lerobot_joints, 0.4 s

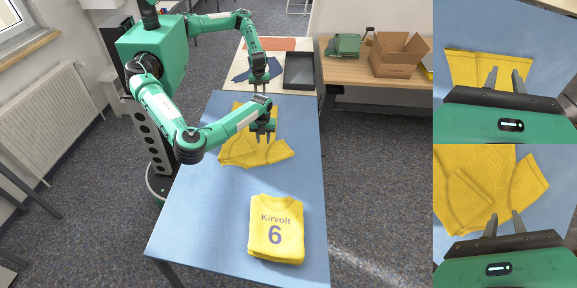R joints 76 46 -89 105 -107 81 -30, 583 -222 98, 10 -1 -99, 99 -1 10, 33. L joints 82 41 -98 112 73 -77 -17, 537 156 98, 11 -1 -99, 99 -1 11, 33. Torso joints 644. Base. Camera 596 -1021 910, -20 66 -72, 97 21 -8
{"right_j1.pos": 75.7, "right_j2.pos": 46.3, "right_j3.pos": -88.8, "right_j4.pos": 104.8, "right_j5.pos": -107.3, "right_j6.pos": 81.0, "right_j7.pos": -29.6, "right_grip.pos": 30, "left_j1.pos": 81.9, "left_j2.pos": 41.1, "left_j3.pos": -98.4, "left_j4.pos": 112.2, "left_j5.pos": 72.6, "left_j6.pos": -77.5, "left_j7.pos": -17.1, "left_grip.pos": 30, "t1.pos": 644.0, "forward.pos": 0.0, "left.pos": 0.0, "turn_left.pos": 0.0}

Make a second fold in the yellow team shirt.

{"right_j1.pos": 76.1, "right_j2.pos": 38.3, "right_j3.pos": -87.8, "right_j4.pos": 89.3, "right_j5.pos": -103.3, "right_j6.pos": 81.7, "right_j7.pos": -37.7, "right_grip.pos": 30, "left_j1.pos": 81.4, "left_j2.pos": 37.2, "left_j3.pos": -97.1, "left_j4.pos": 101.5, "left_j5.pos": 77.2, "left_j6.pos": -77.8, "left_j7.pos": -24.6, "left_grip.pos": 30, "t1.pos": 643.9, "forward.pos": -0.1, "left.pos": 0.0, "turn_left.pos": 0.0}
